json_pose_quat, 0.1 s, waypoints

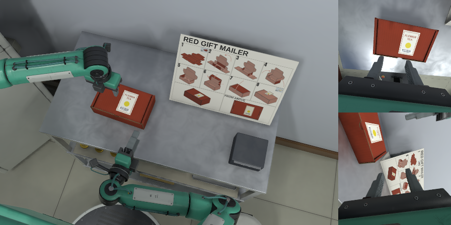R 468 -13 153, 98 -4 -22, 22 -1 98, 51. L 595 135 192, 0 0 -100, -3 -100 0, 50. Base. Camera 205 -214 1263, 33 10 -94, 31 -95 1
{"right": {"position": [0.468, -0.013, 0.153], "rotation": [0.450, 0.561, 0.541, 0.435], "gripper": 0.051}, "left": {"position": [0.595, 0.135, 0.192], "rotation": [0.002, 1.000, -0.015, 0.000], "gripper": 0.050}, "base": [0.000, 0.000, 0.000]}

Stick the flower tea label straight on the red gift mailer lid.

{"done": true}
